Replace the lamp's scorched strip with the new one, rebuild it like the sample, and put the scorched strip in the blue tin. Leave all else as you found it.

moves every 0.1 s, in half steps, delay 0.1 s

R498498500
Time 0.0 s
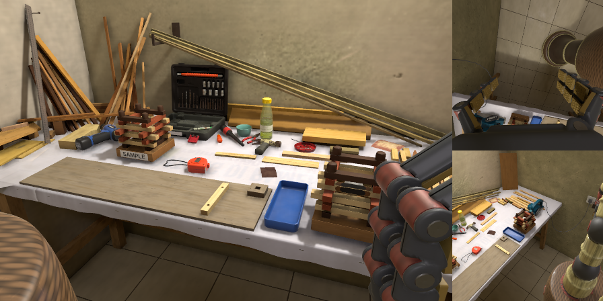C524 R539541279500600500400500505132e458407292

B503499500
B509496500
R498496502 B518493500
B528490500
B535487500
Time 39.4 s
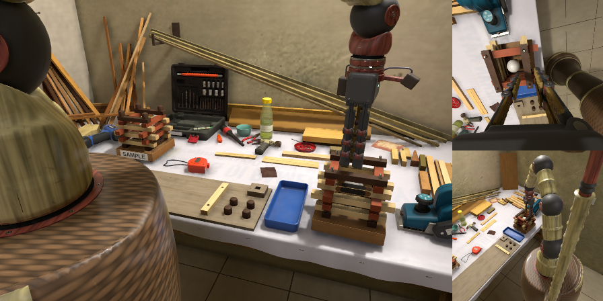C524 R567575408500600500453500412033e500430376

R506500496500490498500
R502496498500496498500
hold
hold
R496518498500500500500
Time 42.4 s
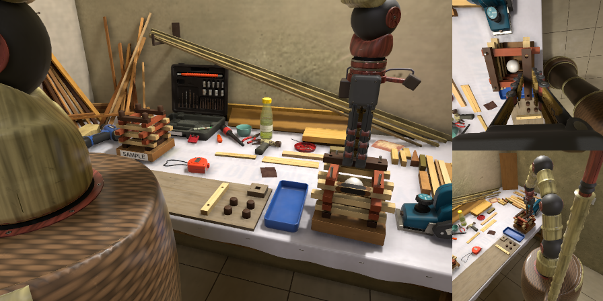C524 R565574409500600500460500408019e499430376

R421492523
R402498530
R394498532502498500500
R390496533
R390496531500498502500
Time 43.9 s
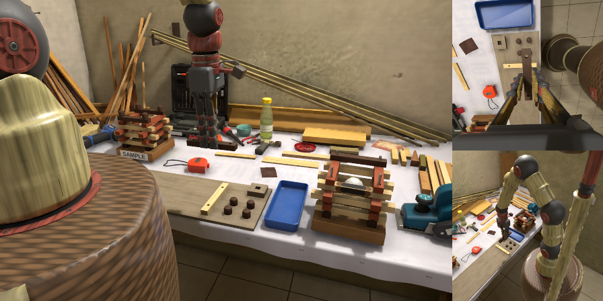C524 R483574436502600500464500407019e456415387

R388498535500498504500
R390500537
R394512534
R398530532
R406550532
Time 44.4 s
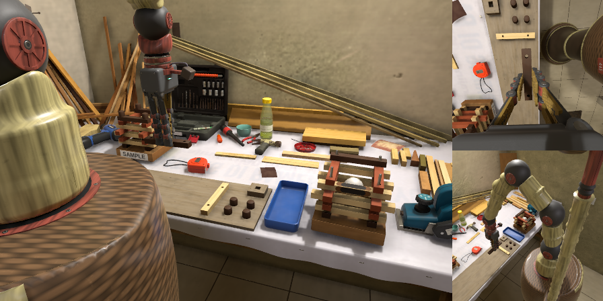C524 R454577446501600500464500407019e443417394

R412566529
R419576527502498502500
R425580525
R433586520
R443590517
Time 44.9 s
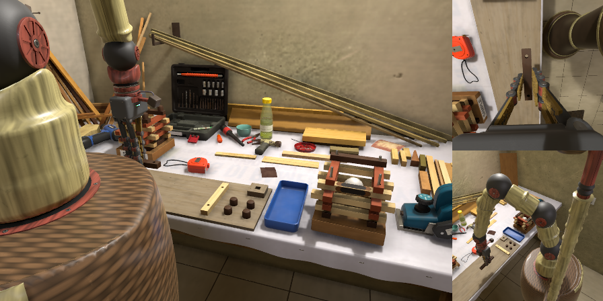C524 R433598453501600499465500406019e432432412

R461588510
R478578507
R494562502
R502544500
R504526498
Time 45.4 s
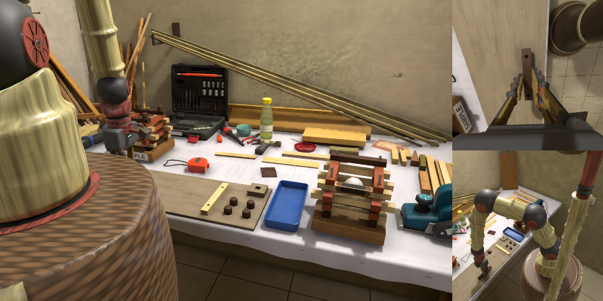C524 R427617455500600500465500406019e428447424

R502514498
hold
hold
R502500498500500500514
hold
R502500498
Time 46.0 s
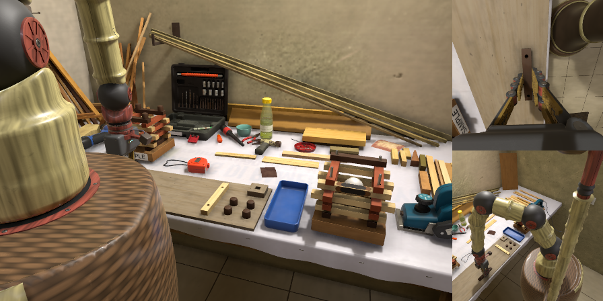C524 R427619455500600500465500406019e428449425

hold
hold
hold
hold
hold
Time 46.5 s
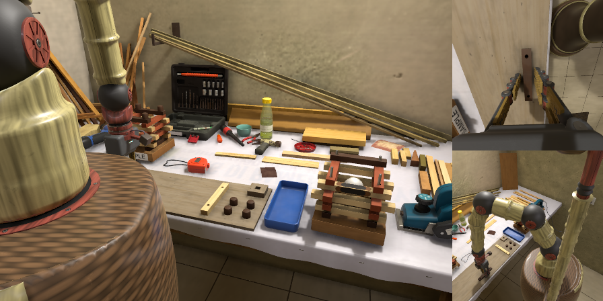C524 R427619455500600500465500406033e428449425

R502492498
R502482498
R504460498
R508434498
R518414495
R534404492
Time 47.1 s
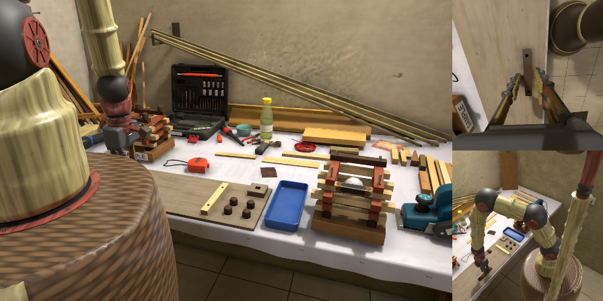C524 R428609455500600500465501406033e429439418

R552406491
R567412488
R577418487498502500500
R581422487
R587430487
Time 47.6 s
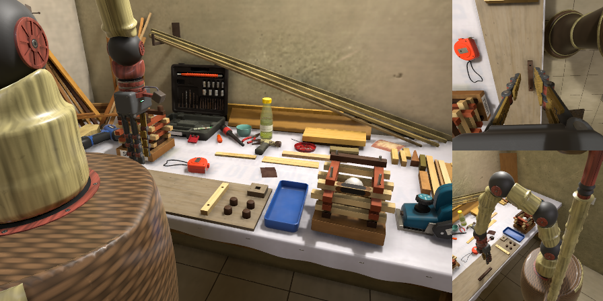C524 R443586452500600500465500406033e439422402

R591438484
R597452482500502498500
R605470484
R609488481
R611496483498502498500
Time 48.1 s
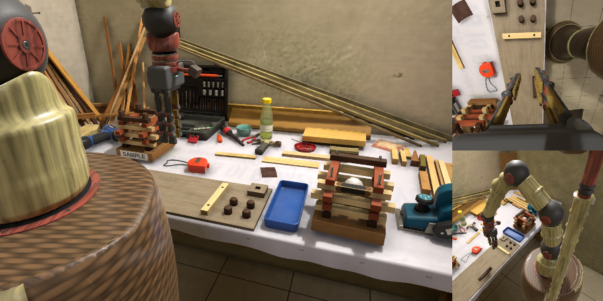C524 R468574448500600501464501407033e451417392

R611498483
R611498481500502498500
R611498479500502498500
R609498479500504498500
R609498481
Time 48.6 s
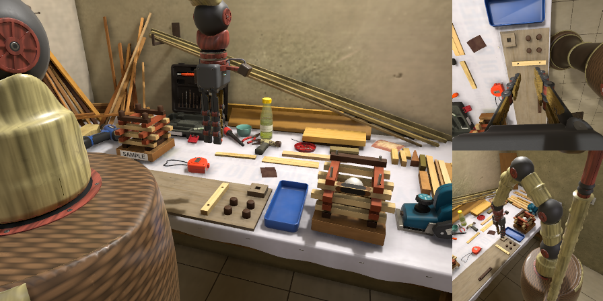C524 R497574444499600501462500407033e465420391

R609498483
R609498483
R607498481500502498500
R607498481
R607498479
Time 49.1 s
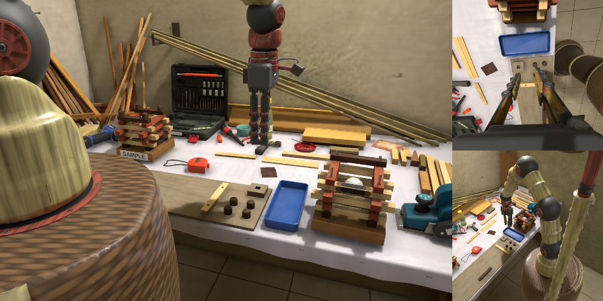C524 R526574439499600501461500408033e480425389

R607498481500502498500
R607498481
R605498482
R605498482
R601498482
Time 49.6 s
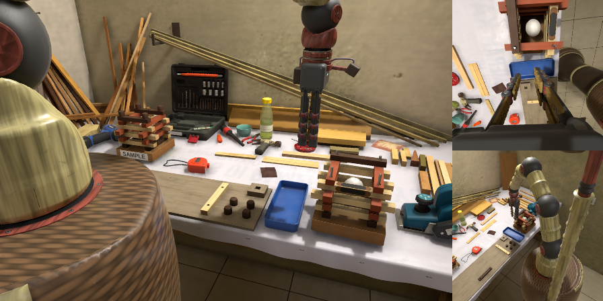C524 R555574435499600501460500408033e495433388

R595498482
R579502485
R561506488
R540506492
R522502493
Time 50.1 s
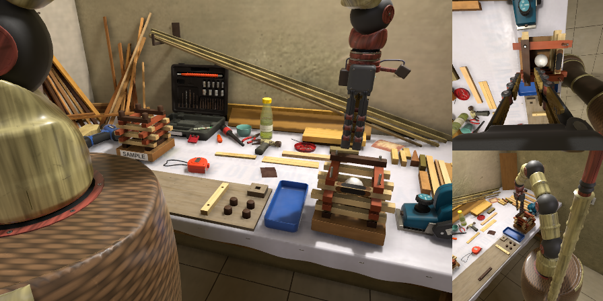C524 R577575431499600501460500408033e506442387

R510498497
hold
hold
hold
R496516496500500498500
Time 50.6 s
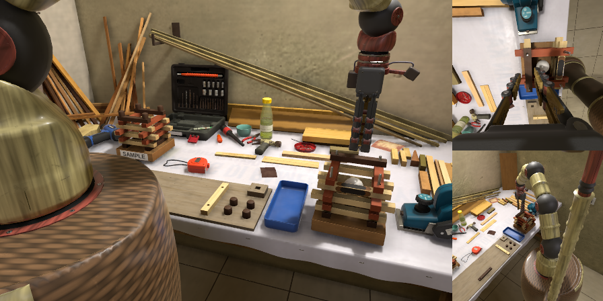C524 R579576431499600501460500408033e507443387

R494536496
R494542496
R498532498500502498500
R498518496
R496504498500500500500
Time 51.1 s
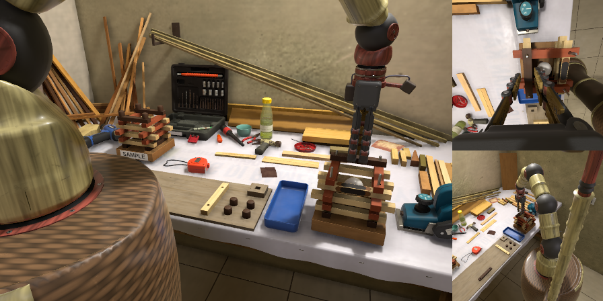C524 R579585431500600500459500409033e509447389

R498494498
R498494498500500500467
hold
hold
hold
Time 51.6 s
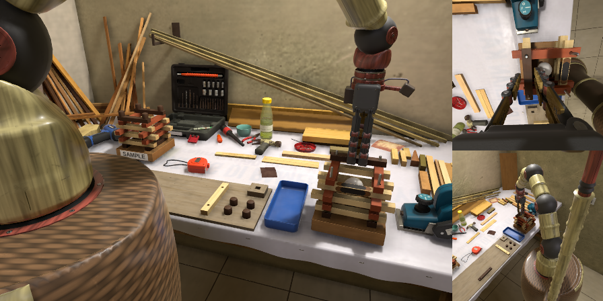C524 R579585431500600500459500409033e509448389

hold
hold
hold
hold
hold
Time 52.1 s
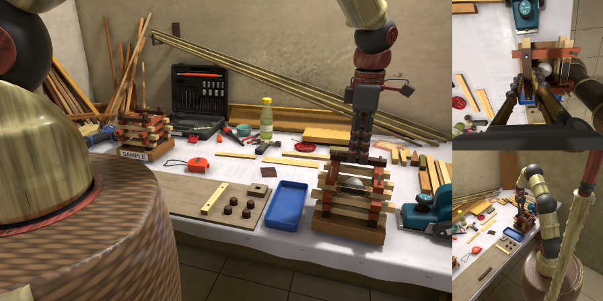C524 R579585431500600500459500409019e509448389

hold
hold
hold
R498488498
R498478498
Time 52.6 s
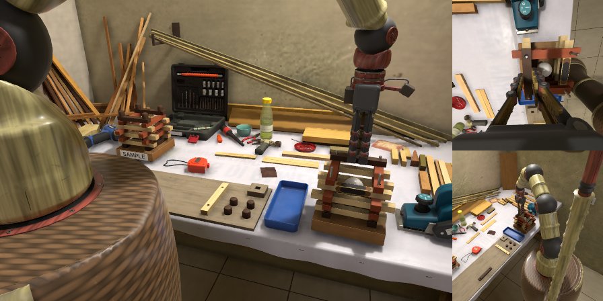C524 R579585431500600500459500409019e509447389

R496460498
R494448498
R484450501
R470462506
R449478513
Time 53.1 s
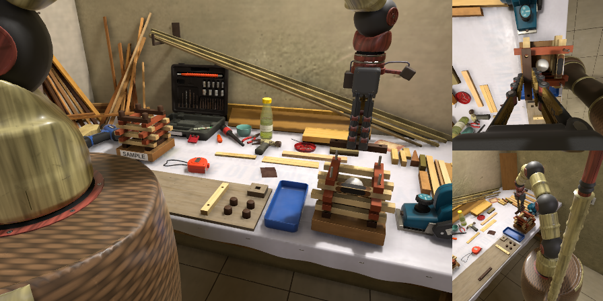C524 R576574432500600500459500409019e504440387

R429490518
R409498524500498500500
R400496528
R396496528
R396496528500498502500
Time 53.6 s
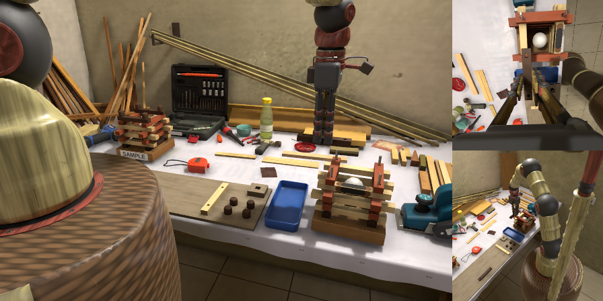C524 R556574438501600500460500408019e494434390

R394496528
R394496528500498502500
R394496528
R394498528500498502500
R394496530
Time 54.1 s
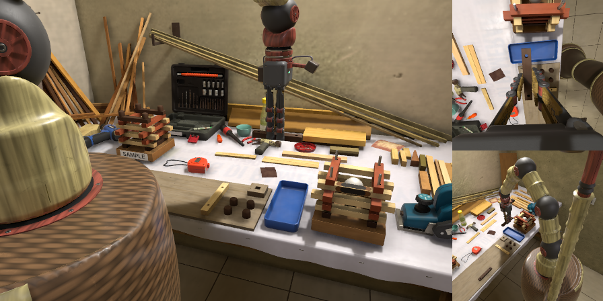C524 R525574447501600499462500408019e477427394

R396496530502498502500
R394496528
R394496528500498502500
R394496530
R394498530500498502500
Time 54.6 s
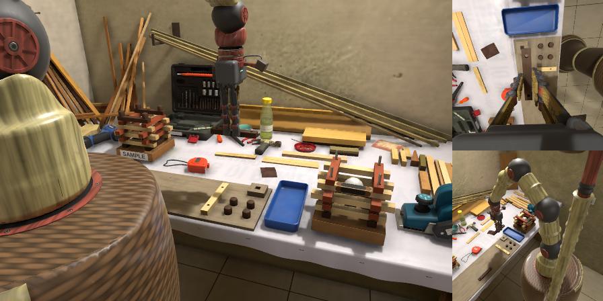C524 R500573455501600500463500407019e466424396

R394496530
R394496528502498502500
R394500528
R396506530500498502500
R400522530
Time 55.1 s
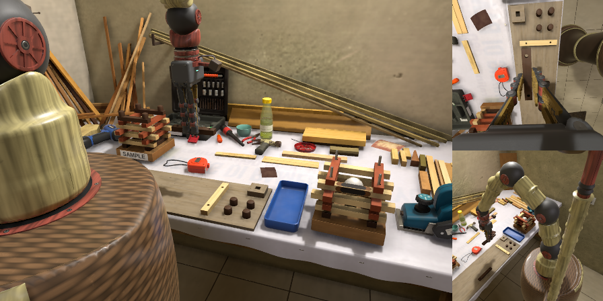C524 R469574464501600500464500407019e450423401

R406542528
R413558525
R419566523
R425574521
R429578520
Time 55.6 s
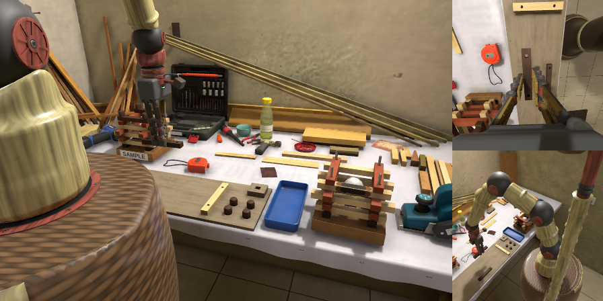C524 R446590471501600499465499406019e439433414

R439584518
R451588513
R468582508
R484572505
R496556502
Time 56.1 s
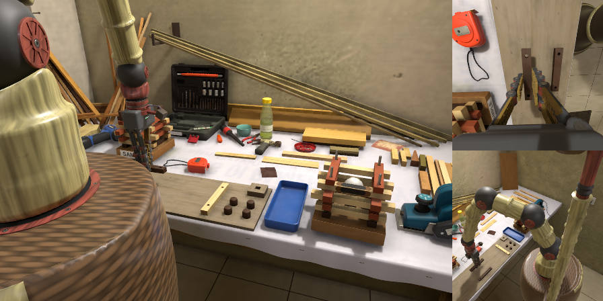C524 R434612475501600499465499406019e433449427

R500542500
R502524500
R502512496
hold
R502500498
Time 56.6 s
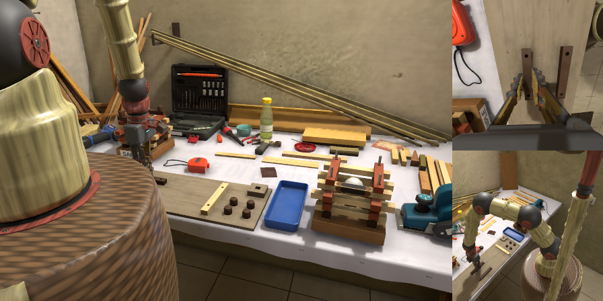C524 R434619475500600500465500406019e433454430

hold
hold
R502500498500500500514
hold
hold
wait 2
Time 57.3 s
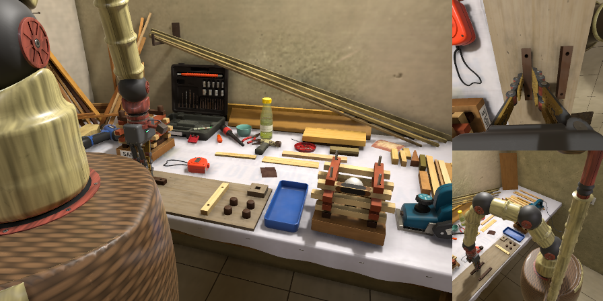C524 R434619475500600500465500406023e433455430

hold
hold
hold
R504490498
R502480498
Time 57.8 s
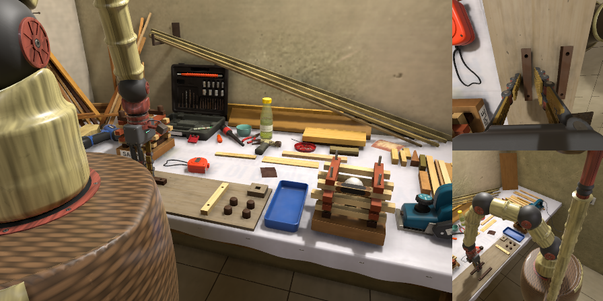C524 R434619475501600500465500406033e433454430

R504458498502502500500
R508430496500506500500
R521408491500512500500
R537400484500522500500
R555404477500528500500
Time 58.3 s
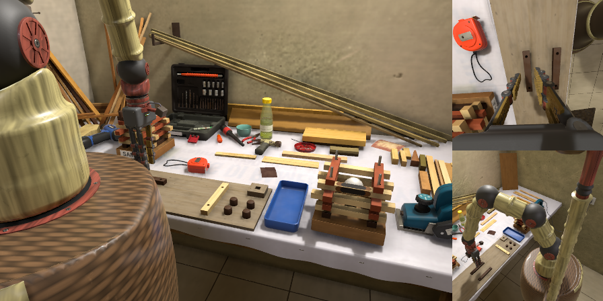C524 R437603474501600501459501409033e434444423

R569410474498530500500
R576418471498528500500
R580420469498528500500
R586428465498528500500
R592438462500530500500
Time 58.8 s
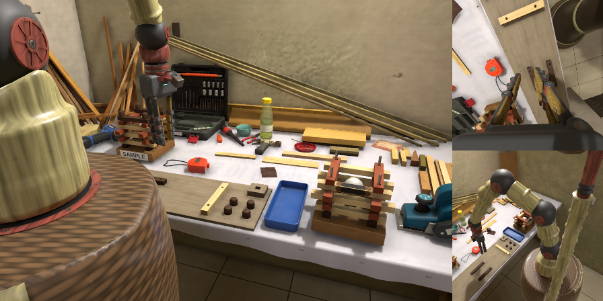C524 R458579466500600500434500424033e445425404

R598456460500532500500
R604476458498534500500
R608492457498536498500
R608498459498536498500
R608498457500536498500
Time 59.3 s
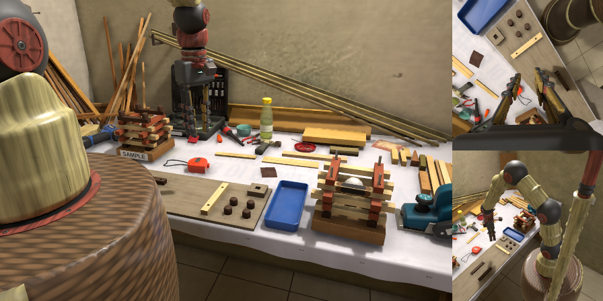C524 R482573456500600500416500446033e455421397

R608498455500536498500
R607498453498536498500
R606498456498536498500
R606500458500536498500
R606500458500536498500
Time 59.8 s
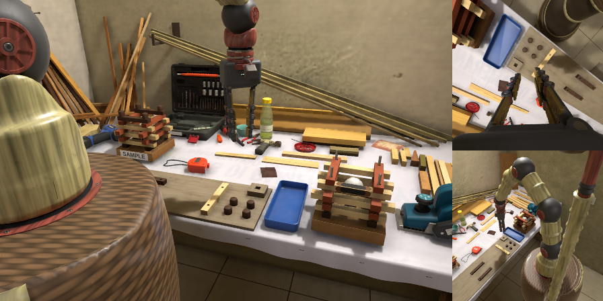C524 R513573444499600500402499479033e471423391

R606498456500536498500
R606496456500536498500
R606498458500536498500
R604498456498534498500
R602498458498534498500
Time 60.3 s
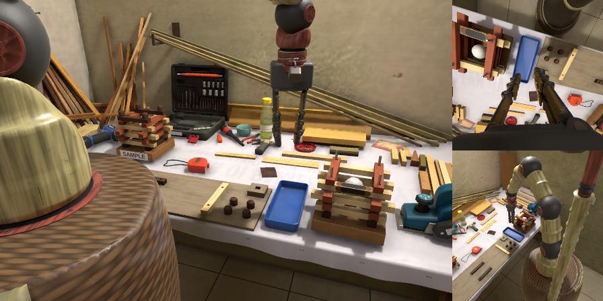C524 R541574433499600500401499511033e486428386

R598498460500536498500
R584502465500532498500
R564506470500528498500
R543508479500522498500
R525504488500514498500
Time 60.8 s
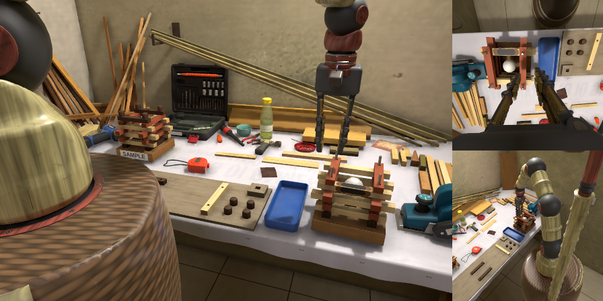C524 R561575425499600501407499538033e497433383

R510500493
hold
R498498496
hold
hold
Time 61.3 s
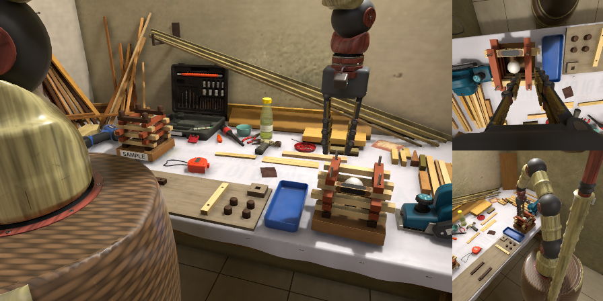C524 R563576424500600500408500540033e498434383

R496514498
R494530498498502498500
R494544498
R498544500
R498538498
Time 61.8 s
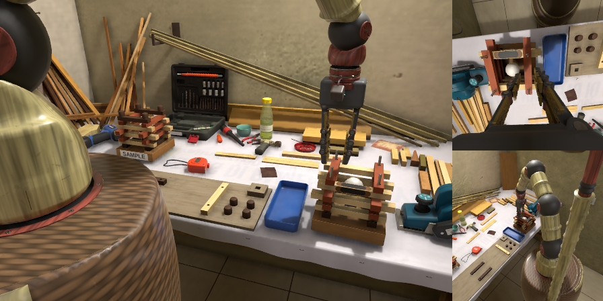C524 R563583424500600499409501541033e499437385

R498528496
R498512496
hold
hold
R496496498502500500467
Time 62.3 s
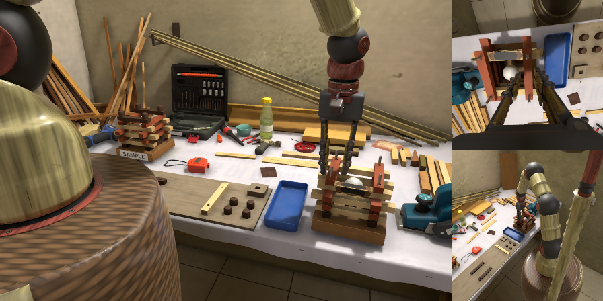C524 R563589424501600499409501541033e502441387

hold
R498496498500500500500
hold
hold
hold
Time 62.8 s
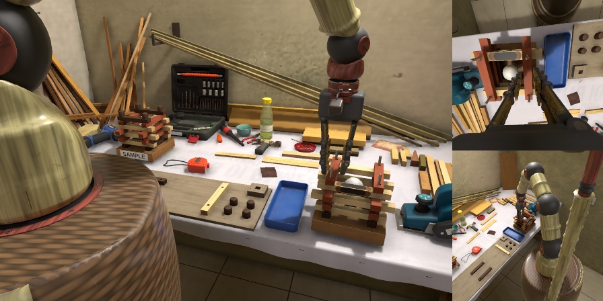C524 R562589424500600500409501540021e502441386

hold
hold
hold
hold
hold
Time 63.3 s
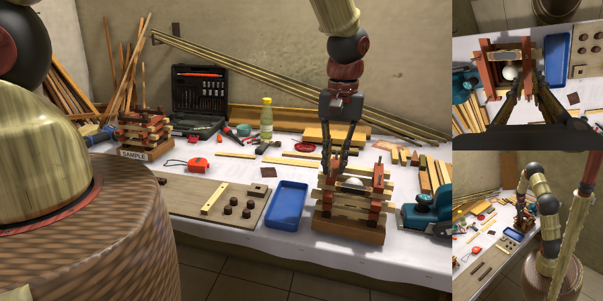C524 R562589424500600500408500540019e502441386

hold
R500486498
R498472498
R498446498
R496430498
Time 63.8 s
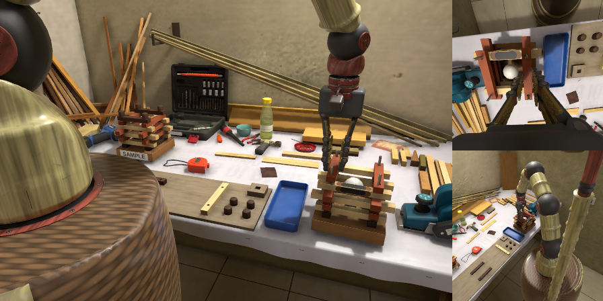C524 R562585424500600500409500540019e501440386

R488434499
R476452503
R455474511
R435490518
R415496523500498500500
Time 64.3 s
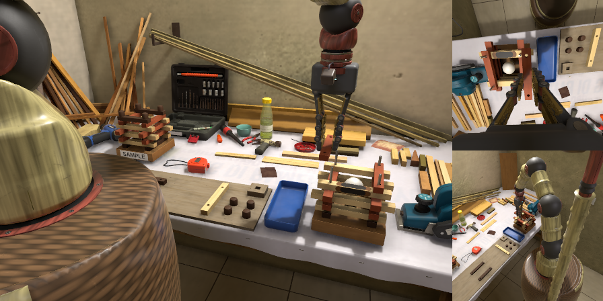C524 R554574427501600500409501541019e492430384

R399496524
R393496524500498502500
R393496526500496502500
R395496526
R396496528502498502500
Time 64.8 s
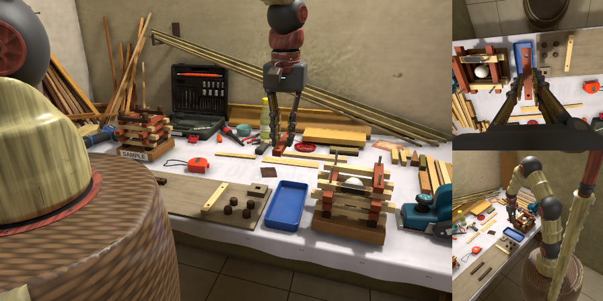C524 R527574434501600499408502538019e477424387

R394498528502498502500
R393498526
R393500526500498502500
R394506528
R399526526502498504500
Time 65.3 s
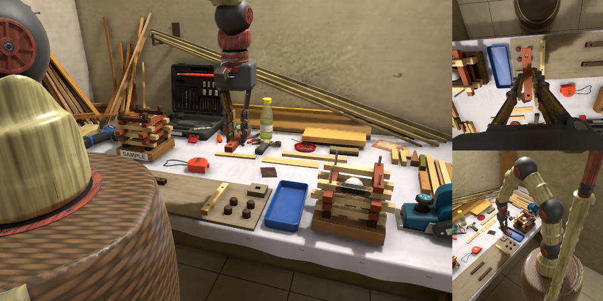C524 R499574442501600499407502537019e464421390

R405544524
R413558523
R419566523
R423574521500498502500
R427578518
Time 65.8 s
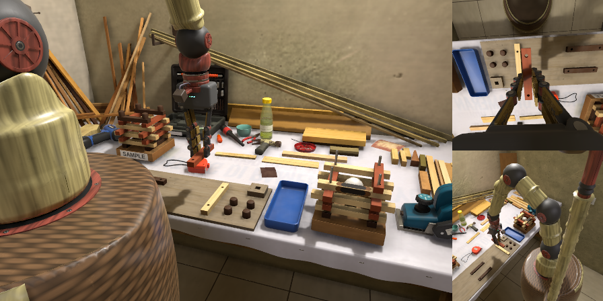C524 R477590449500600499407501536019e457429403

R437584516
R449586513
R464582506
R480572503
R492556500
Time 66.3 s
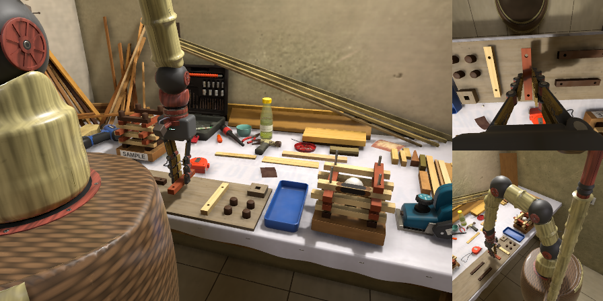C524 R464612452500600499406500535019e454445417

R500540500502500500500
R502524498
R500512498
hold
hold
